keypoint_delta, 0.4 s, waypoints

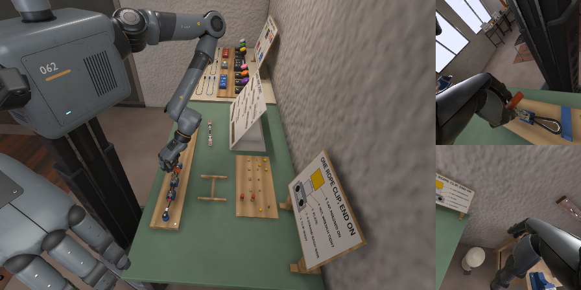R -163 263 105, 0 100 0, 88 0 -47, 96, tips 17 -13 122, 29 106 123, 6 107 125, -18 107 121. L -180 663 582, 1 100 -1, 74 0 67, 9, tips 16 -32 123, 25 -60 124, 6 -56 124, -14 -42 56. Base. Camera 794, 1 68 73, 100 -2 0

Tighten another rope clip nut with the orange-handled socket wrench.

R499500501500499499500499499 L500499501496500487503501512t502482494i499510497m500508496r500500500 B500500500
